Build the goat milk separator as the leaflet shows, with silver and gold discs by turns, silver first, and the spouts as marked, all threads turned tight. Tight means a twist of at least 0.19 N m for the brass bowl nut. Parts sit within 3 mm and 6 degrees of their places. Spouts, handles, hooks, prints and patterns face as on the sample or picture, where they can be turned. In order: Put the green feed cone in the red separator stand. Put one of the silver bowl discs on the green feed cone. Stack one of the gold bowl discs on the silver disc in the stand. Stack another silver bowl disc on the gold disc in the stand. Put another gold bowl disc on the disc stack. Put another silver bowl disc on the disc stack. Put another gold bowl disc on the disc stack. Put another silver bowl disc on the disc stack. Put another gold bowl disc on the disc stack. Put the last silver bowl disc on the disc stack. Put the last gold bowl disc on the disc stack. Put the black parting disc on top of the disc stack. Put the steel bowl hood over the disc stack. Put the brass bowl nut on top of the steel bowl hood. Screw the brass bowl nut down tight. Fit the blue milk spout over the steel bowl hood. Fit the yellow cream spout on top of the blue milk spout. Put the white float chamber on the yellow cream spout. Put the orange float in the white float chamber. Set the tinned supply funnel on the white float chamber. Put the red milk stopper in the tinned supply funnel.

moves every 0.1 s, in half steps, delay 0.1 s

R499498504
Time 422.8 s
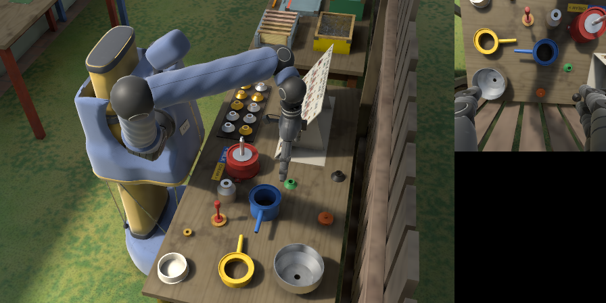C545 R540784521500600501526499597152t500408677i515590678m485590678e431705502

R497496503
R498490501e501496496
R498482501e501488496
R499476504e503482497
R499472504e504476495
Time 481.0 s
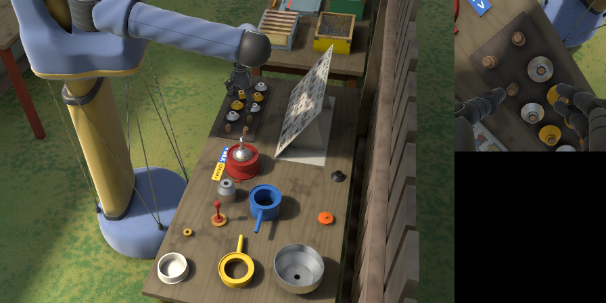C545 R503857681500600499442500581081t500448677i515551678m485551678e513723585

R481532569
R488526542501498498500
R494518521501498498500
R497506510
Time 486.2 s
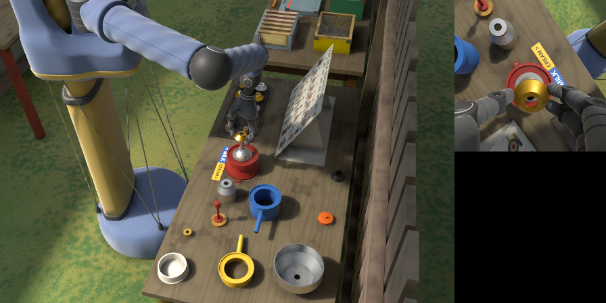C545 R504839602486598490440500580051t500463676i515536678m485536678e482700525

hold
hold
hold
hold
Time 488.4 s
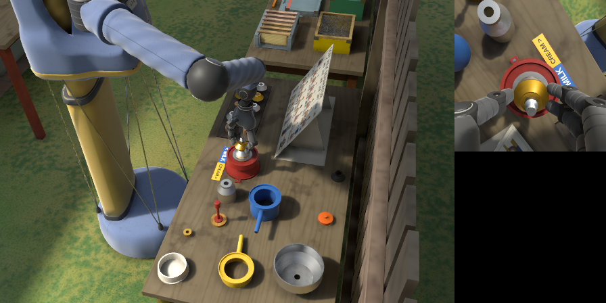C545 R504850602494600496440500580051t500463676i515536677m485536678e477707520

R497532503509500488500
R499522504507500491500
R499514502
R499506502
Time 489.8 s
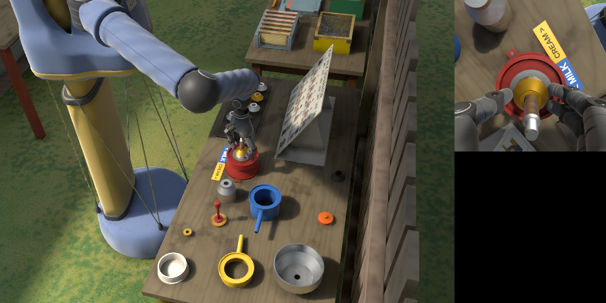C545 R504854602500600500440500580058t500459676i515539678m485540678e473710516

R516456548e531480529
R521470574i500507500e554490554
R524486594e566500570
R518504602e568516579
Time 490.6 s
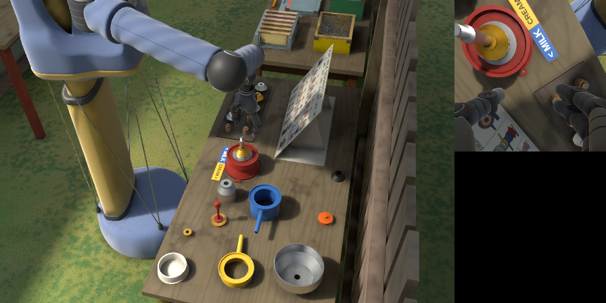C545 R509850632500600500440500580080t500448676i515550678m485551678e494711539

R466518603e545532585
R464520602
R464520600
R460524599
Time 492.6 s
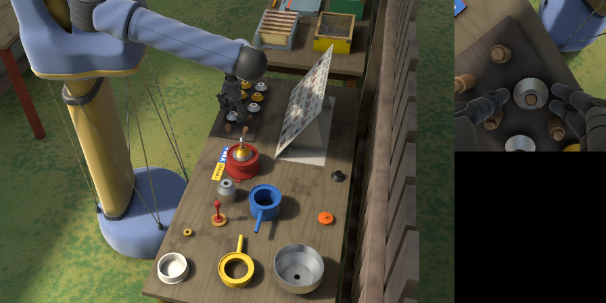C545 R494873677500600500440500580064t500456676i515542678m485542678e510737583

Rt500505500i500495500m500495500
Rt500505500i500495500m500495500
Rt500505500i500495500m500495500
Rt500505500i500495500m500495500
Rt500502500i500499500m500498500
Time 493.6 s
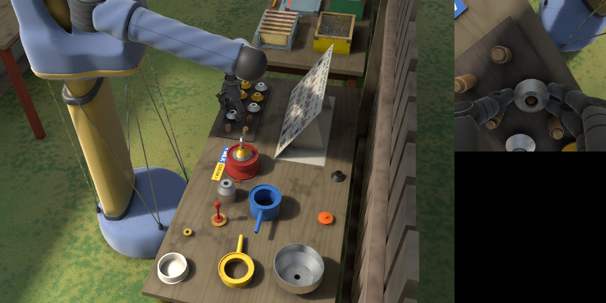C545 R494869676500600500440500580051t500463676i515536678m485536678e510733581

R505414460496500505500i500488498e501430459
R508412442496500505500e493428442
R510420424496500505500e484428423
R512428412495500505500e476436415
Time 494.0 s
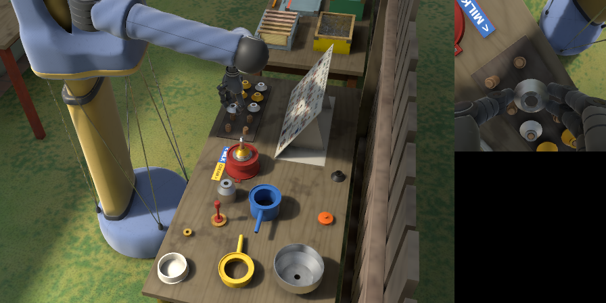C545 R495852667498600498440500580051t500463676i515536678m485536678e509718570

R512438402494500507500e467442408
R513444398494500507500e461448408
R513450398494500507500e456452409
R514454396494500507500
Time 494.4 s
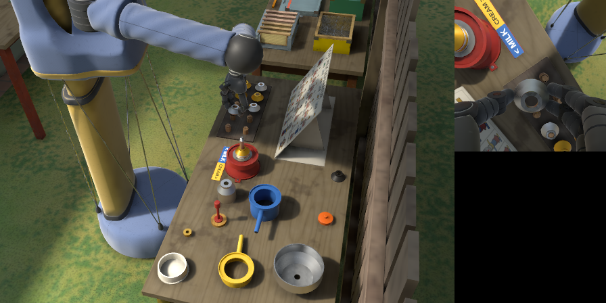C545 R498840646494600496440500580051t500463676i515536678m485536678e501706551

R515458394
R515464392495500505500
R514470390494500507500e444458423
R513480394494500507500
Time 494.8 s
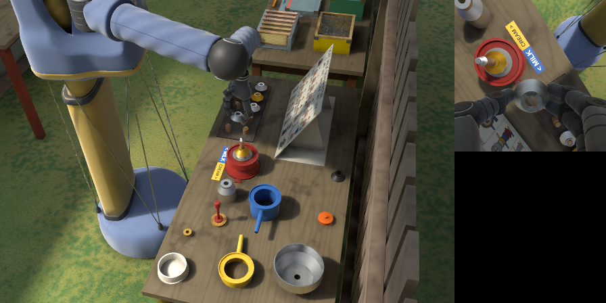C545 R501832623490599493439500580051t500463676i515536678m485536678e489698533

R513500406495500505500
R509524424
R507538452495500503500
R505542472
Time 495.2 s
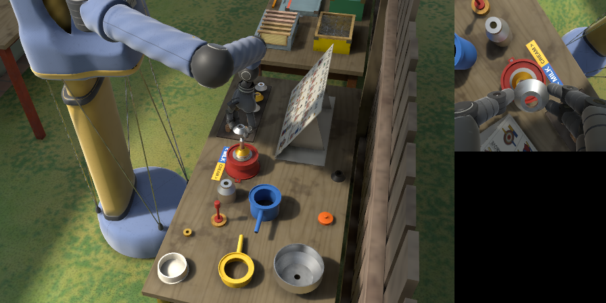C545 R503833606487599491439499580051t500463676i515536678m485536678e482697525

R500534494e504518501
R498522499
R497508503
hold
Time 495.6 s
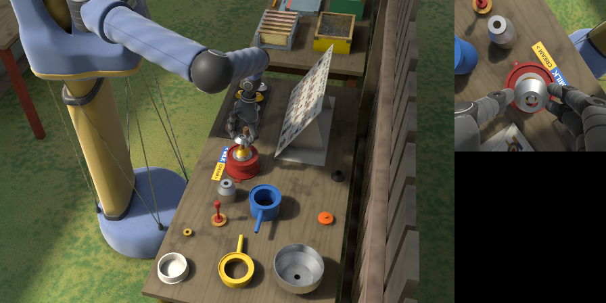C545 R504841602486598489440500580051t500463676i515536678m485536678e482701525

hold
R499504502
R499512504
R499514504
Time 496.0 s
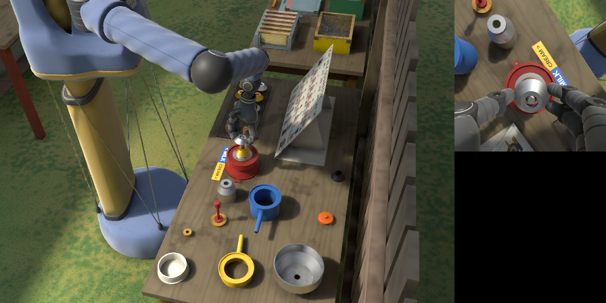C545 R504842602486598489440500580051t500463676i515536678m485536678e483702525

R498510501
R496504499
R492500498
R494500500
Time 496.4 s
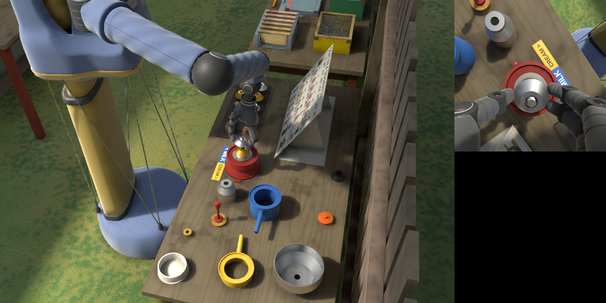C545 R504844602486598489440500580051t500463676i515536678m485536678e483704525

R496504501
R498510501504500495500
R499516504507500489500
R499520502510500486500
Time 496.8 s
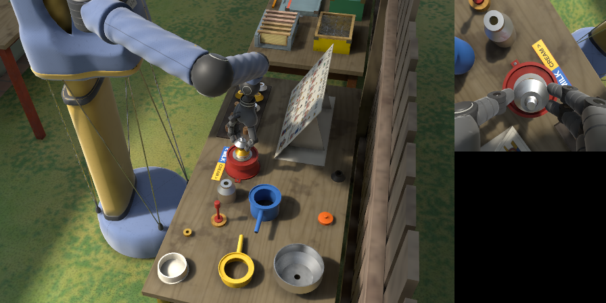C545 R504846602488599491440500580051t500463676i515536678m485536678e480706523

R498524501512500485500
R498528501512500487500
R497526503509500488500e468520473
R499520504
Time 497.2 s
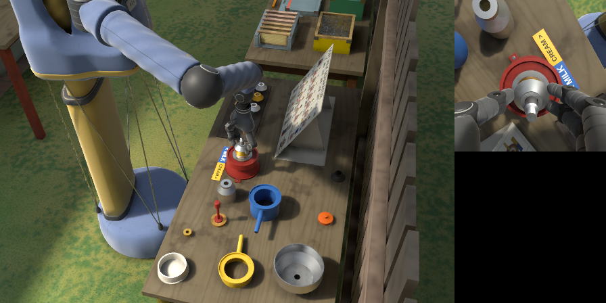C545 R504852602497600498440500580051t500463676i515536678m485536678e474710517

R499512502
R499506502501500498500
hold
hold
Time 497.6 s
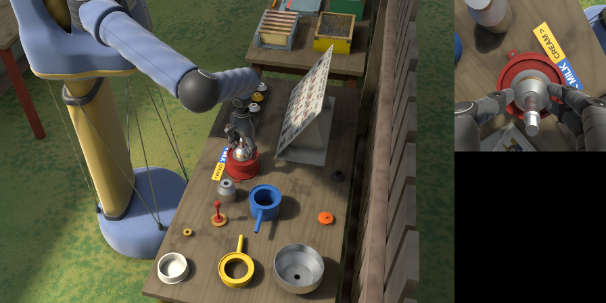C545 R504855602500600500440500580051t500463676i515536678m485536678e473711516

R498496501
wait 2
Rt500508498i500494499m500494499
R498498501t500499500i500499500m500499500
Rt500498500i500502500m500502500
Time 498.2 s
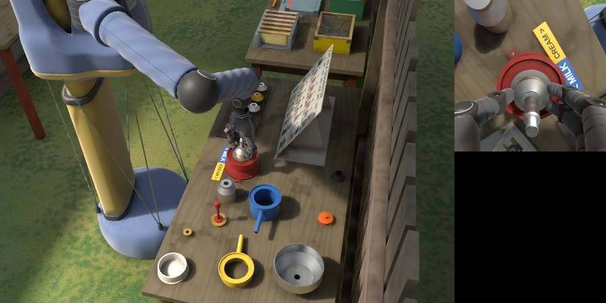C545 R504854602500600500440500580051t500463676i515536678m485536678e473711516

R499494504t500498500i500503500m500503500
R502480509t500497500i500504500m500504500
R506470516t500492500i500508500m500508500
R519468536500502500500t500488500i500512500m500512500
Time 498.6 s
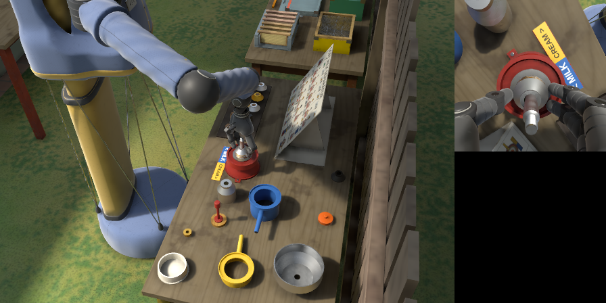C545 R504853602500600500440500580057t500460676i515539678m485539678e473711516

R532472558500504500500
R544484583e563498565
R548496596499504502500t500497500e573502580
R546504606500504500500
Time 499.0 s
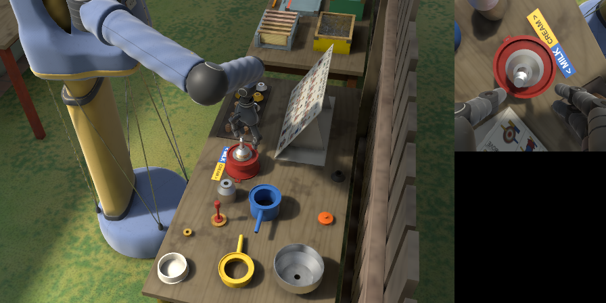C545 R510848613500600500441500581079t500449676i515550678m485550678e481709524

R539508608500504500500
R528510609500504500500
R523510614501504498500e558524597
R514510614501504498500e554518598
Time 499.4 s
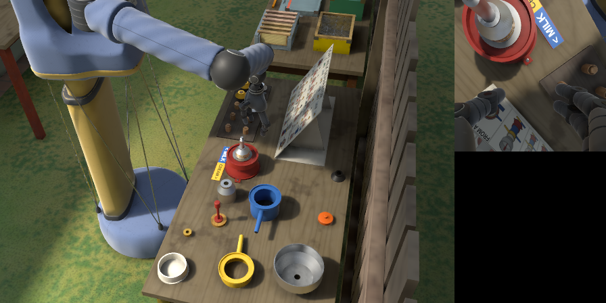C545 R519850635499600500444499583081t500447676i515550678m485551678e496713543

R512510615501504498500
R508510614
R504510615501504498500
R501510616e534526603
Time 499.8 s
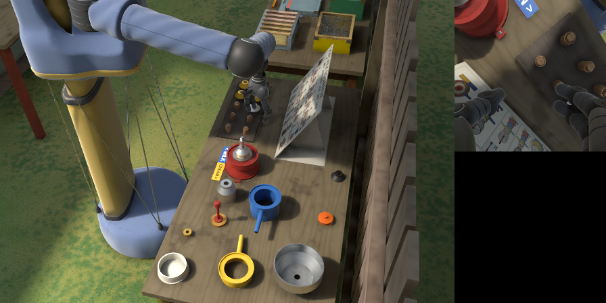C545 R523853661500600500446500584081t500447676i515551678m485551678e509719569

R502512615500504500500e531522606
R501512616500504500500
R500514614501504498500
R498516613501504498500
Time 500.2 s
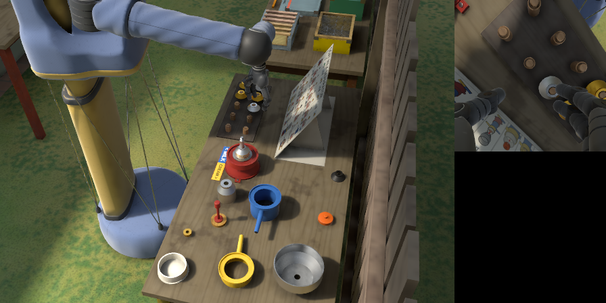C545 R523856682499600500449500586081t500447676i515551678m485551678e514722587

R500520608501504498500e510530600
R499526593e505530588
R498528574500502500500e500530568
R498524545e498524545
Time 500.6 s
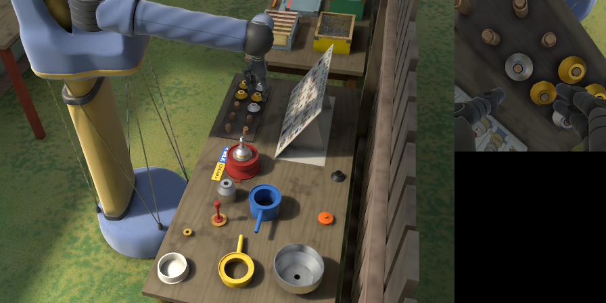C545 R524861704500600500451500587081t500447676i515551678m485551678e516728607

R499516525501502498500
hold
hold
hold
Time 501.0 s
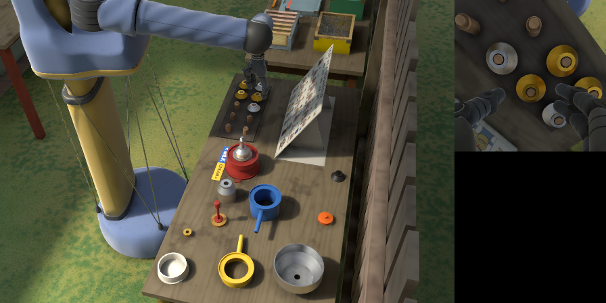C545 R524865711500600500452500588081t500447676i515551678m485551678e516732614

hold
hold
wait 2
R498500501
hold
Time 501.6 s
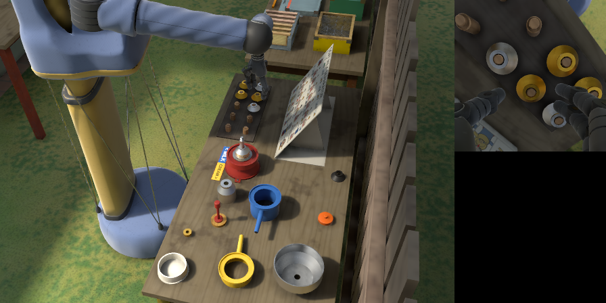C545 R524865711500600500452500588081t500447676i515551678m485551678e516732614

hold
hold
R499510502t500505500i500495500m500495500
R499522502
R498530501t500505500i500495500m500495500
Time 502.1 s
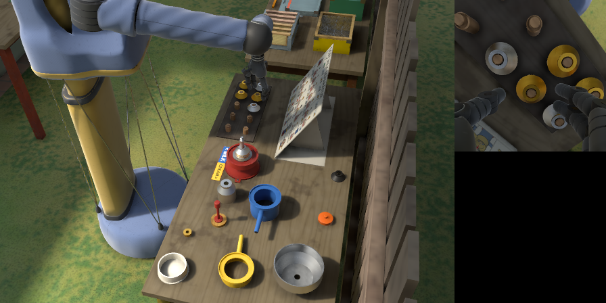C545 R524866711500600500452500588077t500449676i515549678m485549678e516732614

R499530502t500505500i500495500m500495500
R499524502t500505500i500495500m500495500
R498516501t500505500i500495500m500495500
R498506501t500505500i500495500m500495500
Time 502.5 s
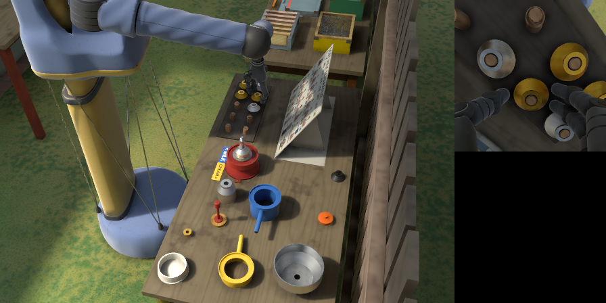C545 R524873711500600500452500588064t500456677i515542678m485543678e515737615

Rt500505500i500495500m500495500
R499498502t500505500i500495500m500495500
Rt500505500i500495500m500495500
Rt500501500i500495500m500499500
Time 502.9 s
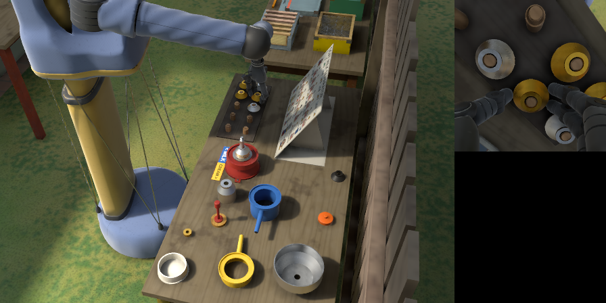C545 R524873711500600500452500588055t500460677i515537678m485538678e515738615

Rt500503500i500498500m500498500
R499496502t500509498i500494499m500494499
R498486501t500515497i500491498m500489498
R497474497t500516496i500489497m500488497
R495460480499500502500t500516496i500488497m500487497
R490450460i500488497e506464456
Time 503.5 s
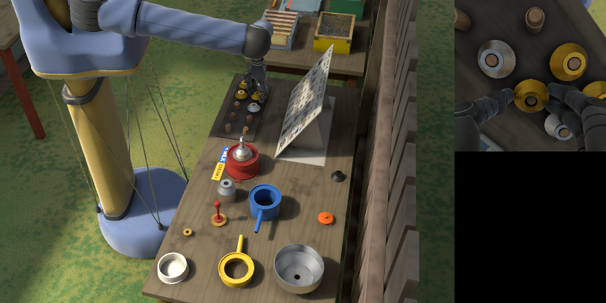C545 R524870710500600500452500588052t500462677i515536678m485537678e515735613

R486446436499500504500e505458437
R485446419497500503500e501458421
R482452408496500505500e495464412
R481454403496500505500e491464411
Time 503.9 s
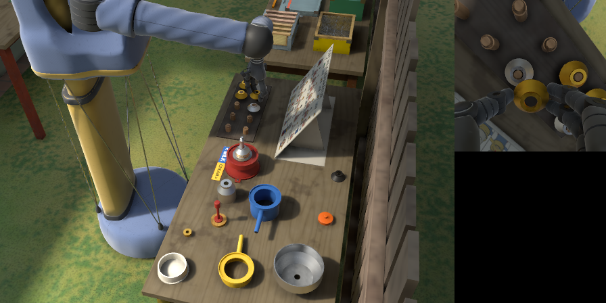C545 R521859696499600499452500588052t500462677i515536678m485537678e515726597

R479456401496500505500e487462409
R481456402496500505500
R481458402496500505500
R481460402496500505500
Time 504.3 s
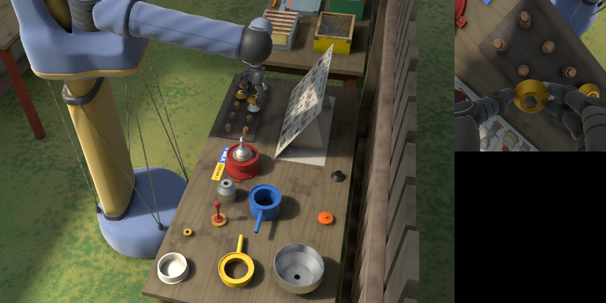C545 R517850675496600498452500588052t500462677i515536678m485537678e512718577

R479460401496500505500e472464412
R479460401496500505500e469462415
R481460402496500505500e465464416
R481462402496500505500e458466410
